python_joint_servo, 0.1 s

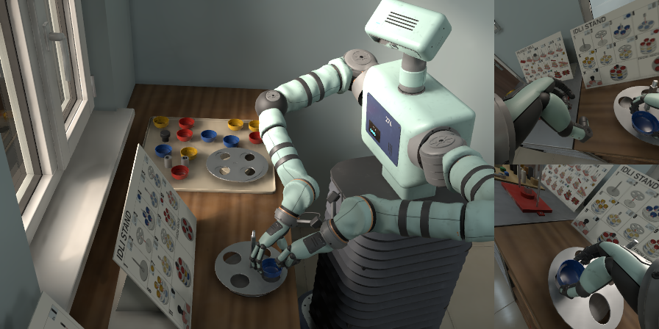R joints 94 9 -92 84 60 -71 134, 464 188 60, -3 31 -95, 99 11 0, 50, tips 13 9 104, 18 71 105, 3 71 105. L joints 81 105 -81 130 74 -45 95, 468 313 203, 10 -35 -93, -97 -24 -2, 27, tips 14 -12 90, 13 -66 91, 5 -36 62. Torso joints 221. Base. Camera 841 1094 1070, -25 -77 -58, -96 28 5
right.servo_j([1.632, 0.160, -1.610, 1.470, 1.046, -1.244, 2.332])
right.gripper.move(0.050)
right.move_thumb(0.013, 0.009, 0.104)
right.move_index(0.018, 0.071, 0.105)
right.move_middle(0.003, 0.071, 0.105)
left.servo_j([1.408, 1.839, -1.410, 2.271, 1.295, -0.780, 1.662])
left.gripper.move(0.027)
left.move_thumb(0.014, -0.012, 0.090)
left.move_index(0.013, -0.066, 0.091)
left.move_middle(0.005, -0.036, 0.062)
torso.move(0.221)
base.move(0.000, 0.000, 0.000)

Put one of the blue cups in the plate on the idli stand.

right.servo_j([1.634, 0.145, -1.616, 1.450, 1.062, -1.252, 2.319])
right.gripper.move(0.034)
right.move_thumb(0.013, 0.021, 0.103)
right.move_index(0.017, 0.064, 0.105)
right.move_middle(0.003, 0.067, 0.105)
left.move_index(0.013, -0.066, 0.092)
left.move_middle(0.005, -0.037, 0.062)
